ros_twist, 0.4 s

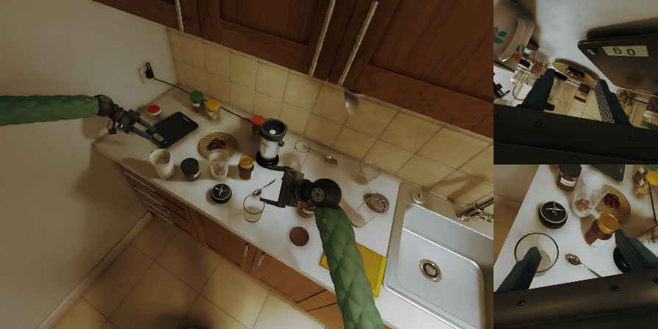R 728 51 180, 5 83 -56, 83 28 48, 102. L 718 640 91, 33 -74 -59, 81 54 -22, 56. Base. Camera 323 -80 832, 53 29 -80, 54 -84 5

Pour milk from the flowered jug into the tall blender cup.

right_twist: {linear: {x: 0.000, y: 0.000, z: 0.000}, angular: {x: 0.00, y: 0.00, z: 0.00}}
right_gripper: {position: 0.102}
left_twist: {linear: {x: -0.096, y: -0.043, z: -0.010}, angular: {x: 0.04, y: -0.36, z: -1.07}}
left_gripper: {position: 0.056}
cmd_vel: {linear: {x: 0.000, y: 0.000}, angular: {z: 0.000}}
